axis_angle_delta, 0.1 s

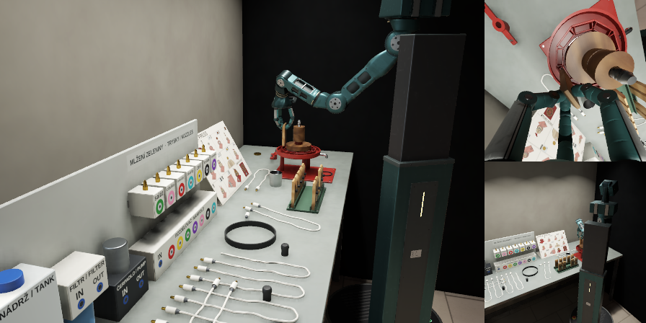R 428 371 234, -6 -5 -100, -100 3 6, 5, tips 0 -7 147, 17 10 151, -5 3 151. Base. Camera -1422 967 637, 94 -20 -29, -21 -98 -1

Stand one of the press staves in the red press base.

position: 0.0 0.0 -0.1; gripper: 0.5; thumb: 0.0 1.0 -0.6; index: -2.6 -1.4 -1.6; middle: 2.3 -1.4 -2.0
base: 0.0 0.0 0.0
